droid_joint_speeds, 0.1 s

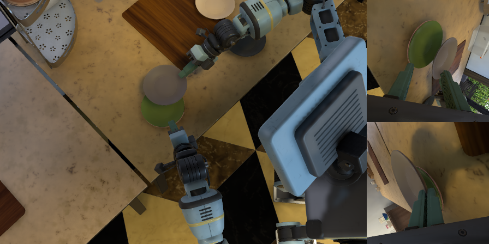R joints -42 92 68 115 -87 29 -98, 551 -387 834, 68 41 -60, -52 -30 -80, 2. L joints 109 7 -67 87 -112 59 -84, 575 -161 892, 27 -73 -63, 25 -58 78, 45. Torso joints 275. Camera 518 232 2097, 2 -33 -94, -100 -1 -2

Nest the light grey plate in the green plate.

[-0.34, 0.24, 0.37, 0.10, -0.27, -0.10, 0.35, 1.00, 0.07, -0.01, 0.02, 0.01, 0.01, 0.05, 0.03, 0.59, -0.029]
